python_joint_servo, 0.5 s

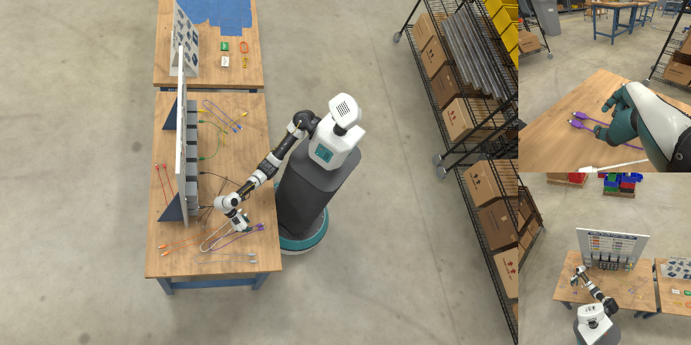R joints 39 2 68 54 -105 -36, 505 -85 81, -47 30 -83, 48 87 4, 16, tips 15 25 124, 15 68 125, 6 44 74, -10 40 66, -21 39 60. Torso joints 359. Base. Camera 1114 195 1968, -42 -21 -88, -64 76 12
arm.servo_j([0.686, 0.044, 1.183, 0.951, -1.837, -0.631])
arm.gripper.move(0.016)
arm.move_thumb(0.015, 0.025, 0.124)
arm.move_index(0.015, 0.068, 0.125)
arm.move_middle(0.006, 0.044, 0.074)
arm.move_ring(-0.010, 0.040, 0.066)
arm.move_little(-0.021, 0.039, 0.060)
torso.move(0.359)
base.move(0.000, 0.000, 0.000)

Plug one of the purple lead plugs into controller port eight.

arm.servo_j([0.649, 0.051, 1.142, 1.006, -1.833, -0.559])
arm.move_thumb(0.015, 0.024, 0.124)
arm.move_middle(0.006, 0.044, 0.075)
arm.move_ring(-0.010, 0.041, 0.065)
